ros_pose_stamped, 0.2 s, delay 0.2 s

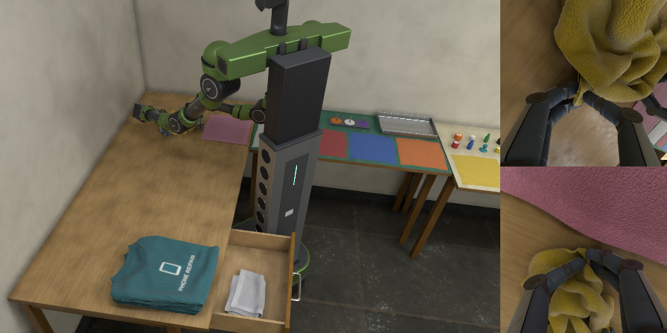R 619 59 776, 11 -3 -99, -97 22 -11, 2, tips 0 -8 140, 12 10 144, -12 13 144. L 625 229 785, -2 -39 -92, -4 -92 39, 0, tips 0 7 140, 12 -9 144, -12 -7 143. Base. Camera -1107 917 2113, 61 -44 -65, -55 -83 5
right_pose: {position: {x: 0.6186, y: 0.0592, z: 0.7756}, orientation: {x: -0.623, y: 0.780, z: -0.044, w: 0.034}}
right_gripper: {position: 0.0025}
right_thumb: {thumb_x: 0.0000, thumb_y: -0.0076, thumb_z: 0.1402}
right_index: {index_x: 0.0115, index_y: 0.0105, index_z: 0.1436}
right_middle: {middle_x: -0.0115, middle_y: 0.0135, middle_z: 0.1444}
left_pose: {position: {x: 0.6250, y: 0.2292, z: 0.7851}, orientation: {x: 0.980, y: -0.024, z: -0.005, w: 0.200}}
left_gripper: {position: 0.0000}
left_thumb: {thumb_x: 0.0000, thumb_y: 0.0066, thumb_z: 0.1401}
left_index: {index_x: 0.0115, index_y: -0.0088, index_z: 0.1436}
left_middle: {middle_x: -0.0115, middle_y: -0.0069, middle_z: 0.1431}
base: {forward: 0.0000, left: 0.0000, turn_left: 0.000}

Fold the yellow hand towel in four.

right_pose: {position: {x: 0.6219, y: 0.0579, z: 0.7738}, orientation: {x: -0.623, y: 0.779, z: -0.052, w: 0.043}}
right_gripper: {position: 0.0000}
right_thumb: {thumb_x: 0.0000, thumb_y: 0.0055, thumb_z: 0.1344}
right_index: {index_x: 0.0115, index_y: -0.0015, index_z: 0.1387}
right_middle: {middle_x: -0.0115, middle_y: -0.0015, middle_z: 0.1395}
left_pose: {position: {x: 0.6253, y: 0.2294, z: 0.7859}, orientation: {x: 0.978, y: -0.024, z: -0.007, w: 0.209}}
left_thumb: {thumb_x: 0.0000, thumb_y: -0.0065, thumb_z: 0.1343}
left_index: {index_x: 0.0115, index_y: 0.0043, index_z: 0.1382}
left_middle: {middle_x: -0.0115, middle_y: 0.0041, middle_z: 0.1391}
